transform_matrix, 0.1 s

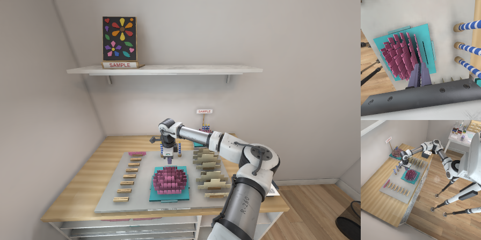R 731 38 133, 0 0 -100, 100 -2 0, 5. Base. Camera 261 -3 654, 87 -3 -49, -4 -100 0
matrix: 0.017 1.000 0.000 0.731 1.000 -0.017 -0.004 0.038 -0.004 0.001 -1.000 0.133; gripper: 0.005
base: 0.000 0.000 0.000

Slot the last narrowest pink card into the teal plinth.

matrix: 0.017 1.000 0.000 0.734 1.000 -0.017 -0.005 0.043 -0.005 0.000 -1.000 0.132; gripper: 0.013
